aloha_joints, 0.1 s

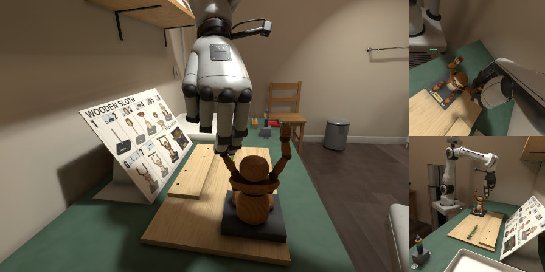R joints -8 9 95 -8 108 -160, 497 149 206, 15 -6 -99, -62 77 -14, 4, tips 22 52 176, 33 79 178, 8 74 176, -15 60 80, -31 59 72. Torso joints 409. Camera 315 462 360, 55 -75 -35, -82 -57 -6
[-0.148, 0.155, 1.653, -0.133, 1.877, -2.794, 0.03, 0.022, 0.052, 0.176, 0.033, 0.079, 0.178, 0.008, 0.074, 0.176, -0.015, 0.060, 0.080, -0.031, 0.059, 0.072, 0.409]

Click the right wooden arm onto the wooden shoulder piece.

[-0.147, 0.159, 1.674, -0.121, 1.850, -2.793, 0.00, 0.024, 0.076, 0.167, 0.030, 0.065, 0.173, 0.008, 0.066, 0.172, -0.015, 0.061, 0.079, -0.030, 0.059, 0.072, 0.409]
